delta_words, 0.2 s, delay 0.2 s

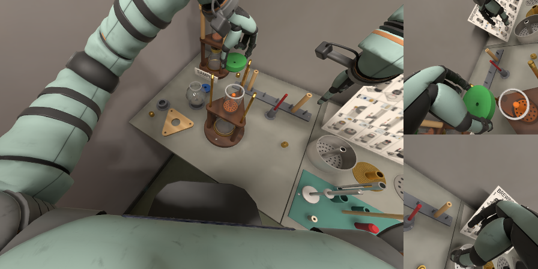R 333 280 248, 0 100 -1, 80 1 60, 30, tips 13 10 104, 13 68 105, 5 37 62. L 83 224 315, 0 100 1, -89 1 -45, 35, tips 13 -6 105, 13 -69 105, 5 -38 53. Base. Head 4 55. Camera 1321, -1 90 43, 100 1 0

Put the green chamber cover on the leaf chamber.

R right 0 close 1t500500500i500499500m500500499 L right 11 down 43 near 29 tipnear 1 close 16t501483499i501516498m500500500 B500500500
